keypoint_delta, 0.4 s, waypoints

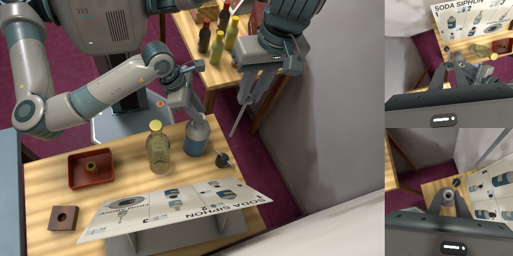R 79 676 427, 50 87 -6, -10 -1 -99, 33. L 169 462 348, 0 100 0, -98 0 -21, 25. Base. Camera 922, 7 87 49, 100 -8 0

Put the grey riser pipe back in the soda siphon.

R500520501499501488500501508 L500500500509500502490500498 B500499500
